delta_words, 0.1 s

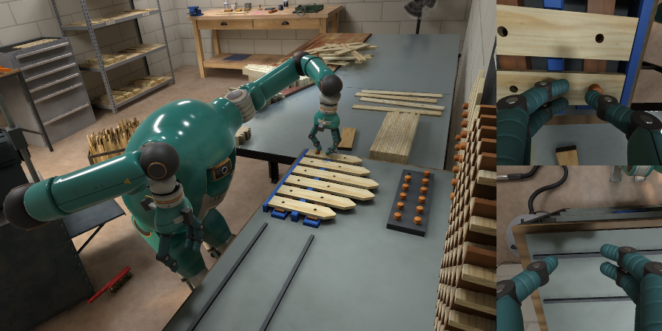R -192 547 580, 0 100 0, 46 0 89, 48, tips 0 -33 145, 12 32 147, -12 32 146. L 214 622 1149, -8 100 4, -88 -9 47, 17, tips 0 15 143, 12 -19 147, -12 -20 146. Base. Camera 691, -5 50 86, 100 9 0

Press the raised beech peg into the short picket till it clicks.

R right 1 up 1 tipaway 0 close 1t500500500i500499500m500500500 L right 5 up 4 near 2 tipaway 0 open 13t500514506i500500500m500500500 B500500500
